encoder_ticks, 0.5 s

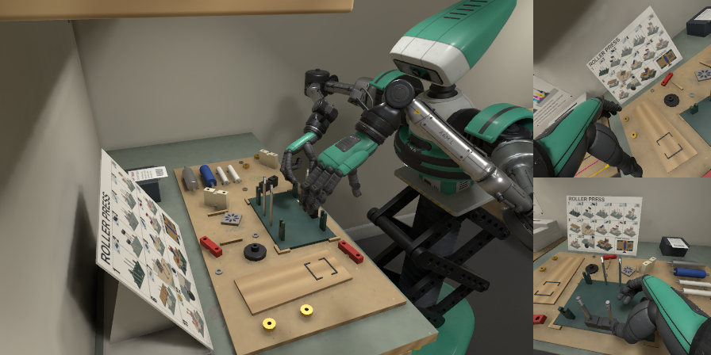R joints 104 67 -91 139 52 -57 105, 468 -70 911, 7 56 -82, 99 -16 -3, 37, tips 15 21 124, 24 73 125, 6 73 125, -10 40 66, -21 39 60. L joints 93 55 -49 108 66 -97 42, 558 237 1041, 0 0 -100, -100 0 0, 96, tips 15 12 123, 21 -106 124, 4 -106 125, -12 -107 122, -28 -104 102. Torso joints 160. Base. Camera 898 767 1415, -31 -82 -47, -94 35 1
3230,2809,1015,3627,2645,1399,3241,37,15,21,124,24,73,125,6,73,125,-10,40,66,-21,39,60,3111,2678,1494,3277,2804,942,2523,96,15,12,123,21,-106,124,4,-106,125,-12,-107,122,-28,-104,102,160,0,0,2048

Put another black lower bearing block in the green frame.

3243,2797,1010,3633,2532,1033,3614,38,15,21,124,24,73,125,6,73,125,-10,40,65,-21,39,60,3111,2678,1494,3276,2804,942,2523,96,15,12,123,21,-106,124,4,-106,125,-12,-107,122,-28,-104,102,160,0,0,2048
